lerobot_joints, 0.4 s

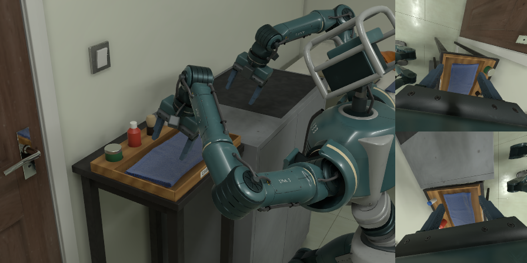R joints 149 24 -112 105 -59 77 -19, 410 -61 180, 39 1 -92, -92 -1 -39, 80. L joints 149 71 -111 111 105 -99 130, 401 345 180, 38 1 -92, 92 1 38, 80. Torso joints 259. Base. Camera -233 1228 767, 47 -76 -45, -85 -53 0
{"right_j1.pos": 148.8, "right_j2.pos": 23.8, "right_j3.pos": -111.6, "right_j4.pos": 105.1, "right_j5.pos": -59.2, "right_j6.pos": 77.1, "right_j7.pos": -19.2, "right_grip.pos": 73, "left_j1.pos": 149.4, "left_j2.pos": 70.7, "left_j3.pos": -111.3, "left_j4.pos": 111.0, "left_j5.pos": 105.3, "left_j6.pos": -98.9, "left_j7.pos": 130.0, "left_grip.pos": 73, "t1.pos": 258.6, "forward.pos": 0.0, "left.pos": 0.0, "turn_left.pos": 0.0}

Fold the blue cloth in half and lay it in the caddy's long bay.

{"done": true}
